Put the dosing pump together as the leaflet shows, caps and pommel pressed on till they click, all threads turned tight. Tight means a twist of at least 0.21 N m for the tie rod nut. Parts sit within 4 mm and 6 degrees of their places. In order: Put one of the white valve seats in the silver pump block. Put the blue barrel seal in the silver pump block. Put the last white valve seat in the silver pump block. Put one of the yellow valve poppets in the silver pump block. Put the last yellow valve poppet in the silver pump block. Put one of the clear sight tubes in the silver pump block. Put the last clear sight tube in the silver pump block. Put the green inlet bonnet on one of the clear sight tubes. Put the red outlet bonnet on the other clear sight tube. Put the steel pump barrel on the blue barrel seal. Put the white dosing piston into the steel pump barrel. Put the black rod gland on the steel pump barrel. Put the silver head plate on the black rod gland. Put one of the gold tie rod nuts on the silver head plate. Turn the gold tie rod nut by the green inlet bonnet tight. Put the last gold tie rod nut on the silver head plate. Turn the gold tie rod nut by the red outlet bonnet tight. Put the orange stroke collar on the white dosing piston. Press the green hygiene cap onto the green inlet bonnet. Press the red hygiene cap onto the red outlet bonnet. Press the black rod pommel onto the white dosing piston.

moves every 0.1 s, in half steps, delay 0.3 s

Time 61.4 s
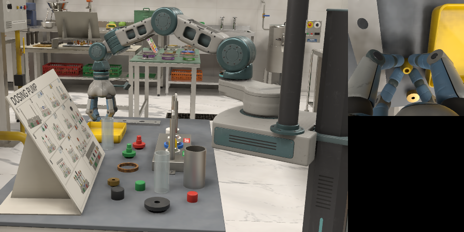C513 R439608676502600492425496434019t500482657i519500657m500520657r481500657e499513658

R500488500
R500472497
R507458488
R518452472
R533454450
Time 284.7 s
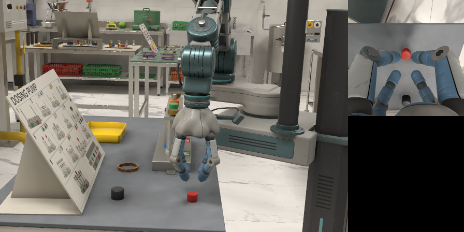C513 R516594510500600500426500433036t500473657i527500657m500528657r472500657e529492571

R499532499e500520494
R497540500
R499542501
R500538500497500500500
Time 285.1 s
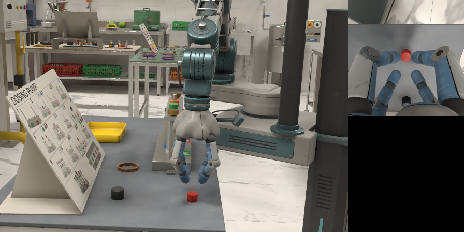C513 R516597510500600501426500433036t500473657i527500657m500528657r472500657e529494569

R500530500
R500520503
R500510500
R500504500
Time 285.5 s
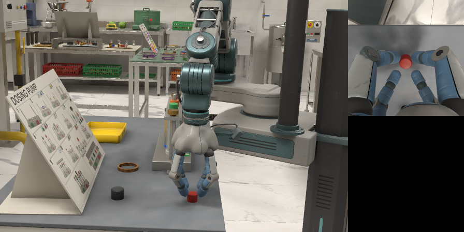C513 R515606510500600500426500433036t500473657i527500657m500528657r472500657e528498567

R500500500
Rt500505500i496500500m500496500r505500500
hold
Rt500505500
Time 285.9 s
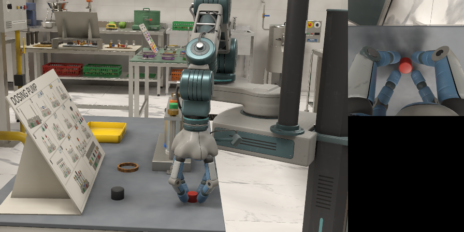C513 R515608510500600499426500433036t500473657i527500657m500528657r472500657e528499567

Rt500505500i496500500m500496500r505500500
Rt500505500i496500500m500496500r505500500
Rt500505500m500496500r505500500
Rt500501500i499500500m500499500r501500500
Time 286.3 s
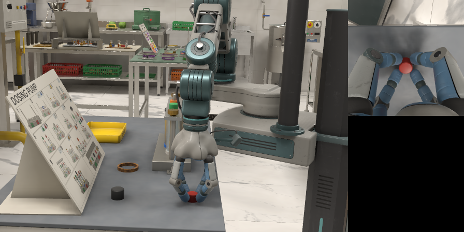C513 R515608510500600499426500433026t500479657i523500657m500524657r478500657e528499567

Rt500509495i487500493m500486493r514500492
Rt500518489i474500484m500473484r527500483
Rt500524485i465500477m500465477r535500476
Rt500522486i467500478
Rt500521487i468500479
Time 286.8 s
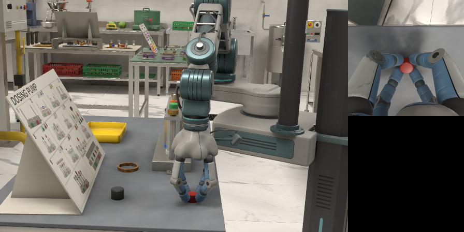C513 R515608510500600499426500433021t500482657i520500657m500522657r480500657e528499567

Rm500465477
hold
hold
R500488500
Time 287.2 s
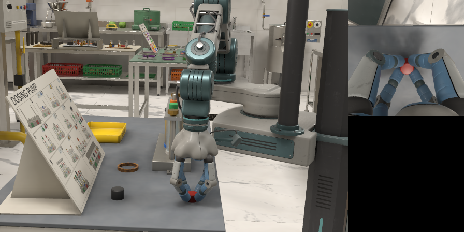C513 R515608510500600499426500433019t500483656i519500656m500521657r481500656e528499567

R500472500
R500456503
R502446511
R508436529
R511434550
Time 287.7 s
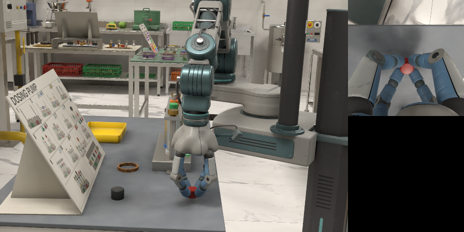C513 R515602510500600499426499433019t500483656i519500656m500521657r481500656e528496569

R514444574
R517456591
R521462598
R522462600
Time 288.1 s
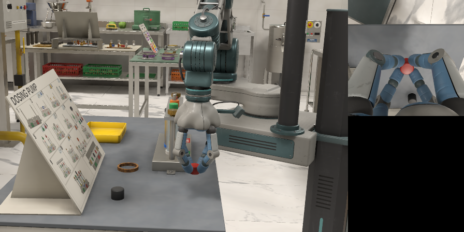C513 R517591518500600499426499433019t500483656i519500656m500521657r481500656e531489577

R521464598t500520489i468501479m500465476r533501478e524456587
R519464600i468501479r533501478e522460588
R519466600i468501479r533501478e528468594
R522464600t500520488i468501479r533501477e531476597
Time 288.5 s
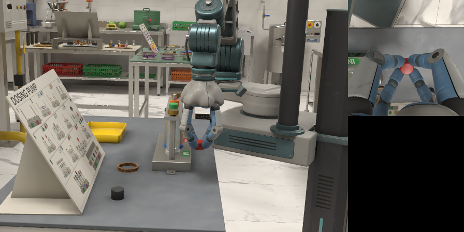C513 R521582539499600499425499433019t500483656i519500656m500521657r481500656e537479596

R522464600i468501479r533501477e535484602
R519466600i468502479r533501477
R518466601i468502479r533502478
R515466601i468502479r533502478
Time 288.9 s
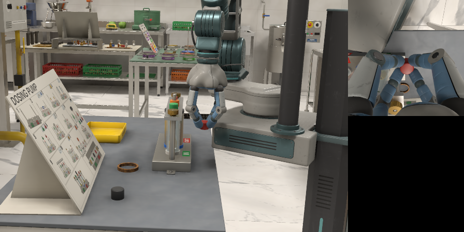C513 R526574562499600498426498433019t500483656i519500656m500521657r481500656e545471622

R501468600i468502479r533502478e574508582
R485472601i468502479r533502478
R466478598i468502479r533502478
R445484587i468502479m500464476r533502478e558498495
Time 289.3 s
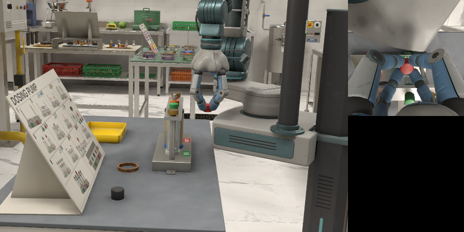C513 R529567581499600498426498433019t500483656i519500656m500521657r481500656e554471639

R434492573i468502479r533502478
R433496560t500520489i468502479r533502478
R436498549i468502479r533502478
R445500538i468502479m500464475r533502478
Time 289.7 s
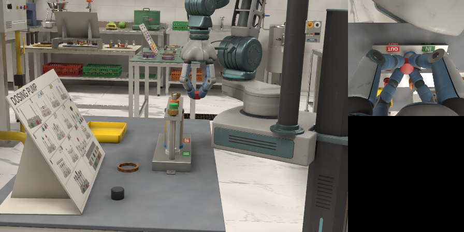C513 R519563602500600499426499433019t500483656i519500656m500521657r481500656e571472645

R461500526i468502479r533502478
R474500516i468502479r533502478
R486500508i468502479r533502478
R494500503i468502479r533502478
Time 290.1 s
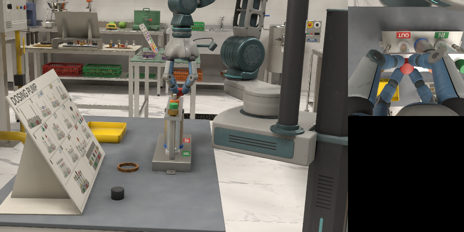C513 R508563611500600499426500433019t500483656i519500656m500521657r481500656e568471640

Ri468502479r533502478
Ri468502479r533502478
Ri468503479r533503478
R501502499i468503479r533503478
R501504499i468503479r533503478
